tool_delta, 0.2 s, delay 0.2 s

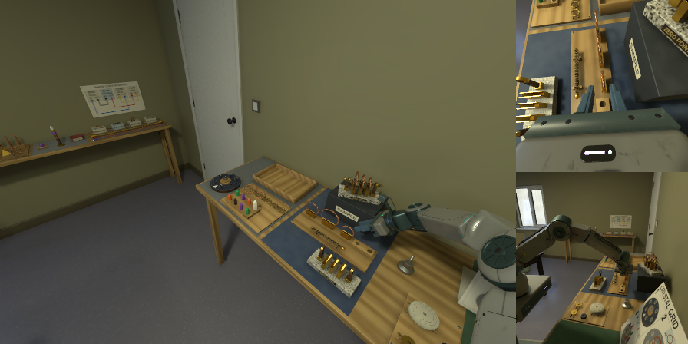R 419 617 565, -45 74 50, 75 1 66, 28. Base. Camera 728, 0 53 85, 100 0 0

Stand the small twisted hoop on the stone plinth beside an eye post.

R498503502503500497500 B500500500
